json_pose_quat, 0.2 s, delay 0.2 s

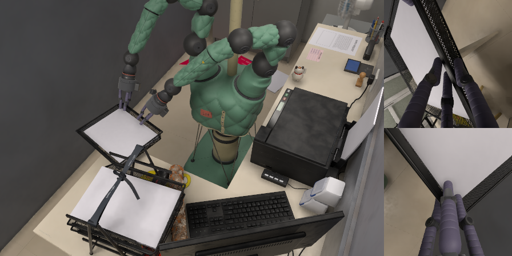R 404 -387 823, 54 3 -84, 83 -21 52, 22. L 436 -258 824, 41 -53 -74, -79 20 -58, 22. Camera 1233 501 1948, -57 -35 -75, -48 88 -4
{"right": {"position": [0.404, -0.387, 0.823], "rotation": [0.166, 0.742, 0.608, 0.229], "gripper": 0.022}, "left": {"position": [0.436, -0.258, 0.824], "rotation": [0.024, -0.522, 0.773, -0.361], "gripper": 0.022}}

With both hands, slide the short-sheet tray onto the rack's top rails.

{"right": {"position": [0.405, -0.387, 0.842], "rotation": [0.170, 0.740, 0.608, 0.234], "gripper": 0.000}, "left": {"position": [0.438, -0.258, 0.843], "rotation": [0.033, -0.515, 0.774, -0.368], "gripper": 0.000}}
